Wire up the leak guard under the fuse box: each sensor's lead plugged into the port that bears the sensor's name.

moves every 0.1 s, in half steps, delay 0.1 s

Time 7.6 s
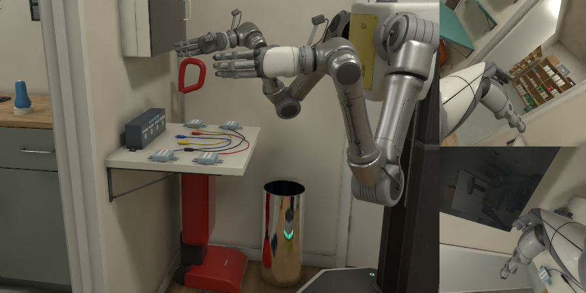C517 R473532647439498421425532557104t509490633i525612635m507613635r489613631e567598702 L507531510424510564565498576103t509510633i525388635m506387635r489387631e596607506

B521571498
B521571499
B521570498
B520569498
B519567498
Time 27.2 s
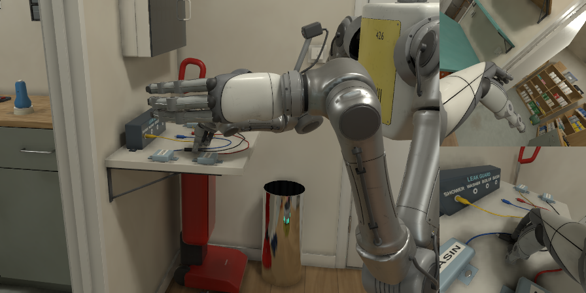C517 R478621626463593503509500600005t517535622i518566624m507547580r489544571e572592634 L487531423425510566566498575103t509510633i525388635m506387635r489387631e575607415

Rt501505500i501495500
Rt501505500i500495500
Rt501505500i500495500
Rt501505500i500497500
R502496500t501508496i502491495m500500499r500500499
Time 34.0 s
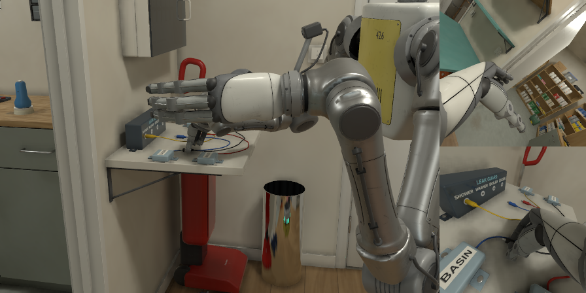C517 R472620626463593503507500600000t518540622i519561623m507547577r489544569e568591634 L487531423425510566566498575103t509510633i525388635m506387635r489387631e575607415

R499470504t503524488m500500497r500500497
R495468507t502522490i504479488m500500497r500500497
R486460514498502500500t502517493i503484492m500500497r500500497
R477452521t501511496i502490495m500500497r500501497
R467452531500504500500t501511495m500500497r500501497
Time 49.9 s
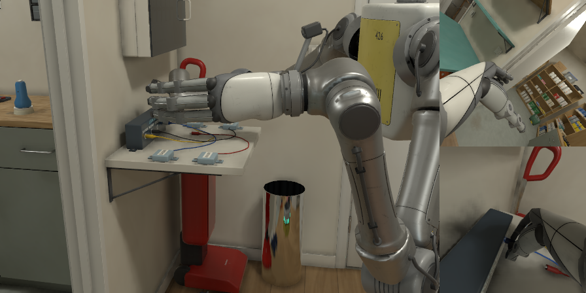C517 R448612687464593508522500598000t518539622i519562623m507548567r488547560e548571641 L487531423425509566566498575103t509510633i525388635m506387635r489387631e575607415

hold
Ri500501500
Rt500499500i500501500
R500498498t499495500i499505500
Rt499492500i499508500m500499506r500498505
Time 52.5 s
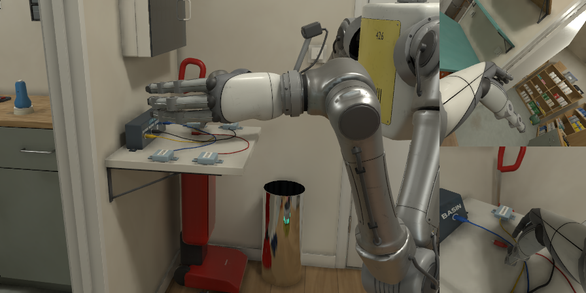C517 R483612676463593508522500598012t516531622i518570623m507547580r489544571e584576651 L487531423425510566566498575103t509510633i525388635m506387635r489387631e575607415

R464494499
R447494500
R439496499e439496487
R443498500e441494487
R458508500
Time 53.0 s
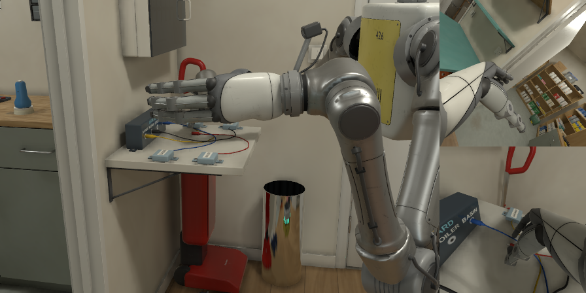C517 R470612677464593508522500598012t516531622i518570623m507547580r489544571e571576648 L487531423425510566566498575103t509510633i525388635m506387635r489387631e575607415

R476520498
R490530501
R496536501
R501528508
R508514515
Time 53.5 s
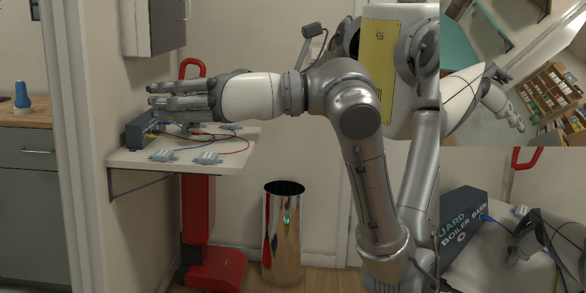C517 R465620678463593508522500598012t516531622i518570623m507547580r489544571e567578645 L487531423425510566566498575103t509510633i525388635m506387635r489387631e575607415

R520504515
R532498505i499500501
R539496496e535498511
R540498492i499501501e535498511
R535500493
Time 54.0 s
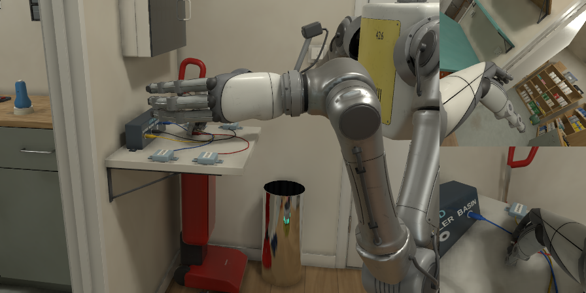C517 R473621679463593508522500598012t516531622i518570624m507547580r489544571e575578648 L487531423425509566566498575103t509510633i525388635m506387635r489387631e575607415

R525504494
R515504496
R509504497500500500500
Ri500501500
hold
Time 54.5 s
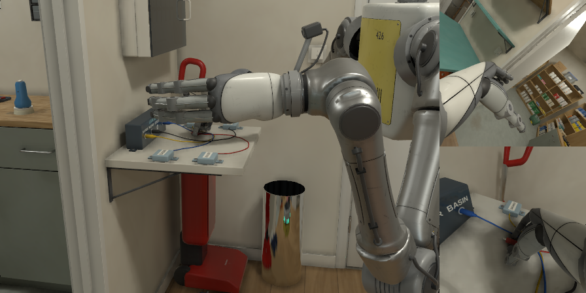C517 R476621678463592508522500598011t516531622i518570623m507547580r489544571e578579648 L487531423425510566566498575103t509510633i525388635m506387635r489387631e575607415

hold
Rt500503500i500497500
R502500500t501504500i500496500
Ri500496500
Rt500504500i500496500
Rt500504500i500496500
Rt501504501i501496501
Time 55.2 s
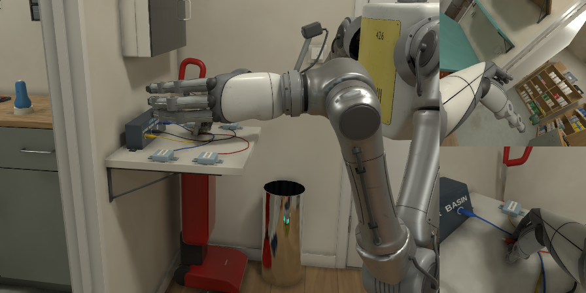C517 R476621679463593508522500598003t517536622i519565623m507547580r489544571e579578648 L487531423425510566566498575103t509510633i525388635m506387635r489387631e575607415

Rt501504500i501496500
Rt500501500i500499500
Rt501510496i501490495m500500499r500500498
R500498498t502519492i503482490m500500497r500500497
R500488498t503525489i505477486m500500496r500500497
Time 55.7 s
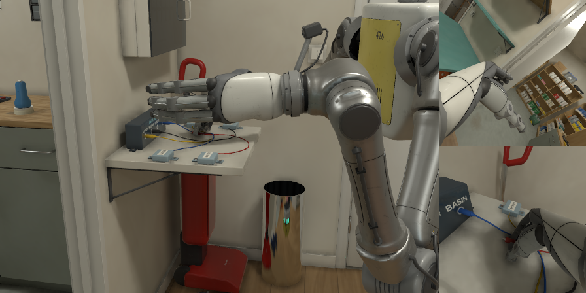C517 R476621678463593508522500598000t518540622i520562623m507547578r489544569e578579648 L487531423425510566566498575103t509510633i525388635m506387635r489387631e575607415

R500474498t502519492i503482490r500500497
R500460498t501513495i501487493m500500497r500500497
R498452498t501510496i502490495m500500497r500500497
R479452493t501510496m500500497r500501497e471482506
R457458488t501511496m500500497r500501497e450482499
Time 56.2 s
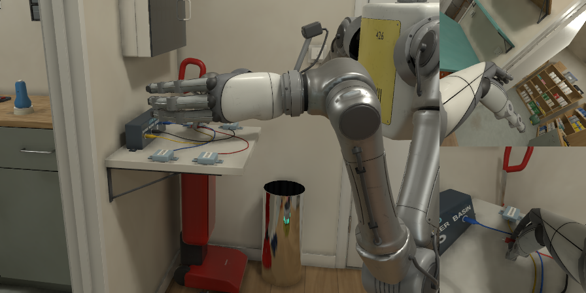C517 R474612678463592508522500598000t518540622i520562623m507547573r489544565e576576650 L487531423425510566566498575103t509510633i525388635m506387635r489387631e575607415

R435472476500498500500t501511496m500500497r500501497
R426488467
R432502468500498500500t501511496m500501497r500501498
R447510474t501513495i502487494
R464514481t501516494i502485492m500501498r500501499
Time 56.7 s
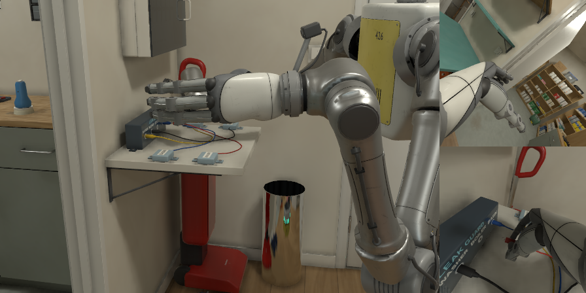C517 R457610671463593507520500598000t518540622i520562623m507548569r489546561e559575643 L487531423425510566566498575103t509510633i525388635m506387635r489387631e575607415

R478514487t501515495i502486493m500501499r500501499
Rt501511496i502489495m500501499
R498500498t501511496
Rt501510496
R502498498502498500500t501511496
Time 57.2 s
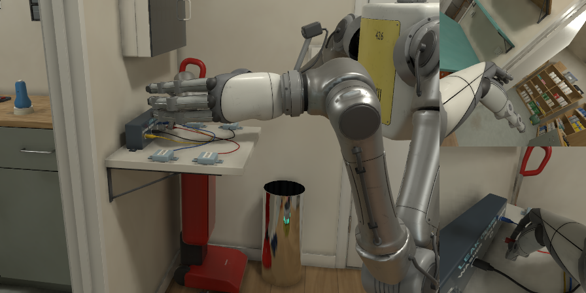C517 R454613670463593507520500598000t518540622i519562624m507549567r489547560e556576641 L487531423425510566566498575103t509510633i525388635m506387635r489387631e575607415

Rt501511496
R502498498500500500500t501511496
R500498500t501511496
R488498502500504500500t501510496
R475498502500508498500t501510496
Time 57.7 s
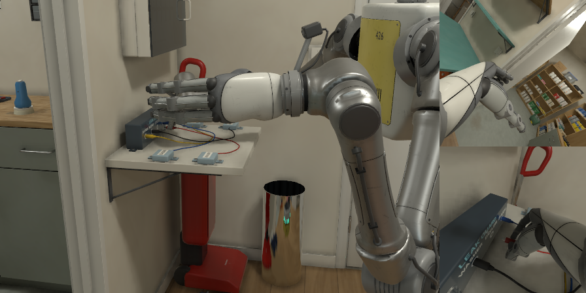C517 R453613670463593508521500598000t518540622i519562624m507549567r489547560e554576641 L487531423425510566566498575103t509510633i525388635m506387635r489387631e575607415

R471496502t501511496e458488484
R475496502500504500500t501511496e467486489
R483496504t501511496
R488496502t501511496
Rt501511496
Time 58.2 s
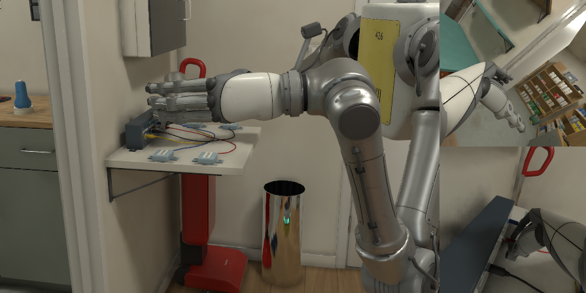C517 R446613671464593509524500597000t518540622i519562624m507549567r489547560e547574638 L487531423425510566566498575103t509510633i525388635m506387635r489387631e575607415

Rt501512495i502488493
Rt501514494i502485492
Rt501517493i503483491
Rt502519492i504481490
Rt502525488i505476485m500500501
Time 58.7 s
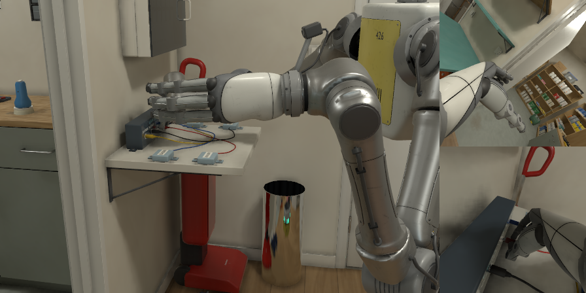C517 R446613671464593509524500597000t518540622i519562623m507549567r489547560e547574638 L487531423425510566566498575103t509510633i525388635m506387635r489387631e575607415

R494496499t504533481i507470477
R490496501t504534481i507469477
R486498500t504534480i507469476
R486498502t504534480i507469477
R484498502t504534481
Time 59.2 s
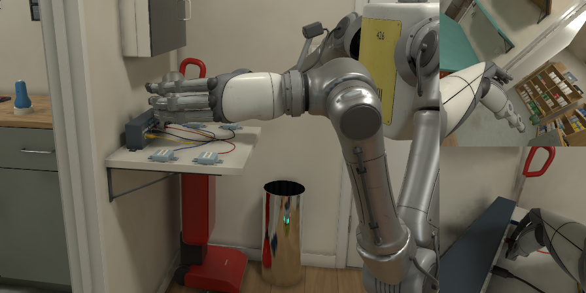C517 R445613671464593509524500597000t518541622i519561622m507549568r489547560e545573637 L487531423425509566566498575103t509510633i525388635m506387635r489387631e575607415

R481498503t504534480m500500499
R486498502t504534480
Rt504534480
Rt504534480
Rt504534480
R490498501t504532482i507471479
R498496500t503528486i505475484
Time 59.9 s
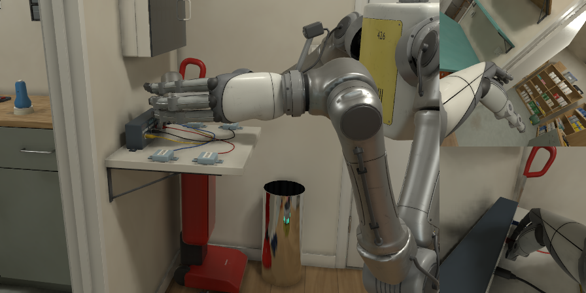C517 R444613672464593509524500597000t518540622i519561622m507549567r489547560e544573636 L487531423425509566566498575103t509510633i525388635m506387635r489387631e574607415

R506496499t503525488i505477486
R507496497t502523490i504479488
Rt502521491i504480489
Rt502520491i504481489
Rt502519491i504482489
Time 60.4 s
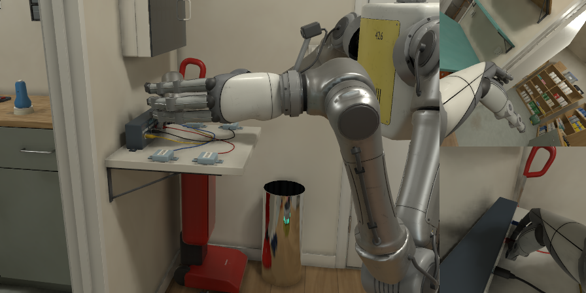C517 R444613672464593509524500597000t518541622i519562623m507549567r489547560e545573637 L487531423425510566566498575103t509510633i525388635m506387635r489387631e575607415

R502498498t502514494i503486493
R498498498t500505498i501495498
R496498499t500499500i500500501
Ri499500500
Ri500500499
Rt500500499i500501499
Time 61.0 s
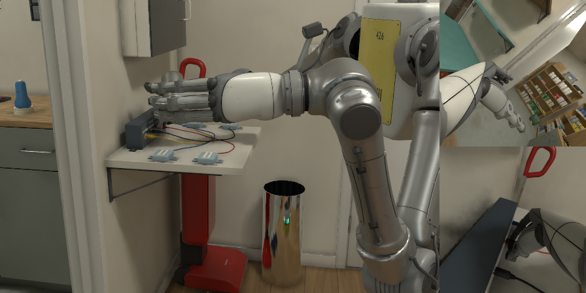C517 R444612672464593509524500597001t518538622i519563624m507549567r489547560e545573636 L487531423425510566566498575103t509510633i525388635m506387635r489387631e575607415

Rt500498500i500503500
Rt499493500i499507500m500499504r500499503
R502496498t499492500i499508500m500498507r500499505
R509484497t499495500i499504500m500499509r500499506
R517472496m500500507r500499506
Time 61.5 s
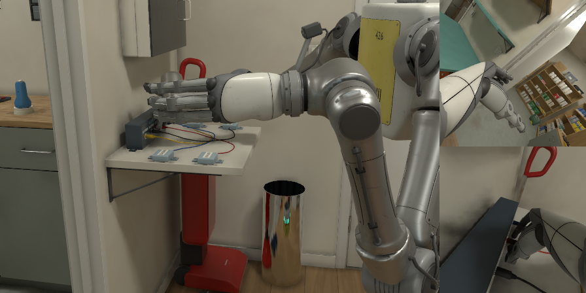C517 R444612672464593509524500597011t517531622i518571624m507547573r489545564e545573637 L487531423425510566566498575103t509510633i525388635m506387635r489387631e575607415

R525458496i500499500m500500505r500499505
R535452495r500498504
R548450491m500500502e532492527
R561452487e542492531
R575450485r500500501e552496532
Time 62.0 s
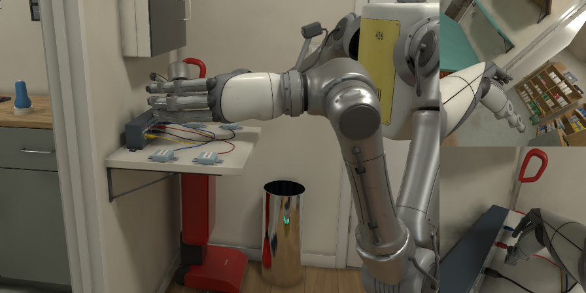C517 R453602670464593509524500597012t516531622i518571624m507547579r489543571e554572643 L487531423425510566566498575103t509510633i525388635m506387635r489387631e575607415

R583450484e558500531
R585452484500500498500e556498529
R581456484e553496524
R571462486
R558468488
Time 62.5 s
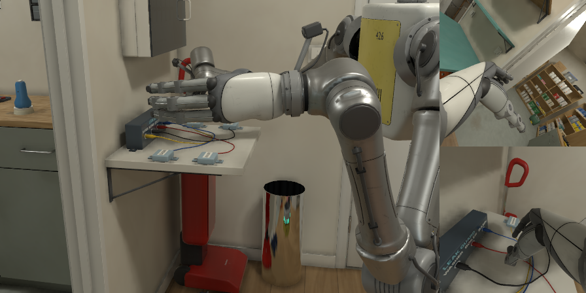C517 R473590666464593510524499597012t516531622i518571624m507547580r489543571e570572650 L487531423425509566566498575103t509510633i525388635m506387635r489387631e575607415

R544476492
R529484494
R515490496
hold
hold
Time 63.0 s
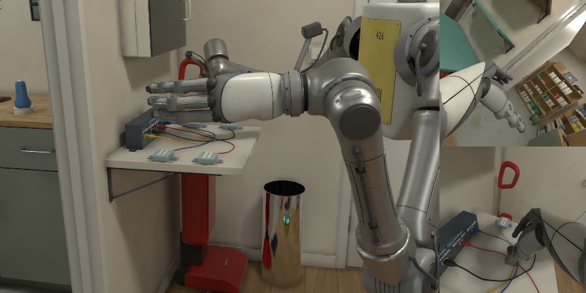C517 R481585664464593509524499597012t516531622i518571624m507547580r489543571e574572651 L487531423425510566566498575103t509510633i525388635m506387635r489387631e575607415

R502498498
hold
hold
hold
hold
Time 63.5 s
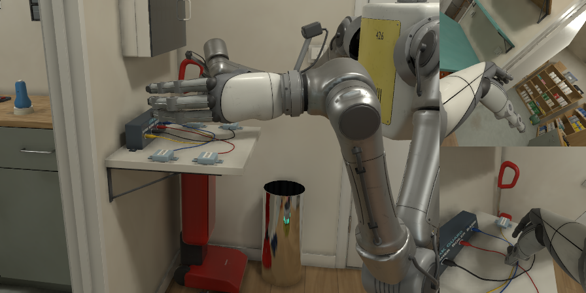C517 R481585664464593509524499597012t516531622i518571624m507547580r489543571e574572651 L487531423425510566566498575103t509510633i525388635m506387635r489387631e575607415

hold
hold
hold
hold
hold
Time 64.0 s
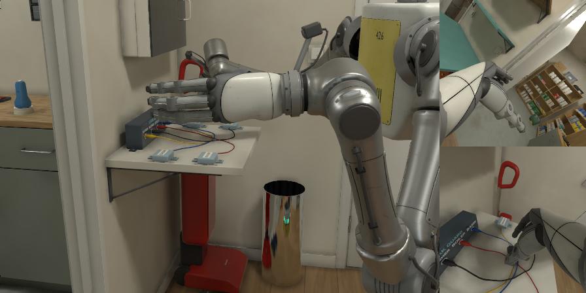C517 R481585664464593509524499597012t516531622i518571624m507547580r489543571e574572651 L487531423425510566566498575103t509510633i525388635m506387635r489387631e575607415

done
